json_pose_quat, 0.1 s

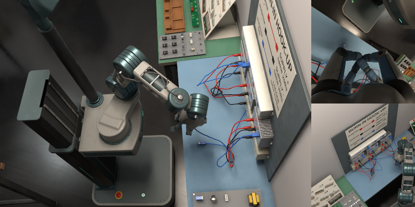R 403 -9 166, -17 23 -96, 13 97 21, 0, tips 0 -18 154, 10 0 151, 0 -8 138, -20 0 155. Base. Camera 469 -579 1377, -15 48 -87, 99 3 -16
{"arm": {"position": [0.403, -0.009, 0.166], "rotation": [0.094, -0.055, -0.988, -0.113], "gripper": 0.000, "thumb": [0.000, -0.018, 0.154], "index": [0.010, 0.000, 0.151], "middle": [0.000, -0.008, 0.138], "ring": [-0.020, 0.000, 0.155]}, "base": [0.000, 0.000, 0.000]}

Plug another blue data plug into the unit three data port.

{"arm": {"position": [0.385, -0.049, 0.207], "rotation": [0.094, -0.029, -0.990, -0.102], "thumb": [0.000, 0.002, 0.141], "index": [-0.018, 0.000, 0.126], "middle": [0.000, -0.010, 0.137], "ring": [0.017, 0.000, 0.128]}}
